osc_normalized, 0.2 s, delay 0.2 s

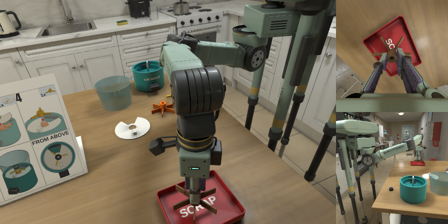R 503 559 80, 0 0 -100, -15 -99 0, 22. Base. Camera 536 840 481, 3 -83 -56, -100 1 -7

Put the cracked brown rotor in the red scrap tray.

[-0.023, -0.018, -0.035, 0.000, 0.000, 0.000, 0.79, 0.000, 0.000, 0.000]
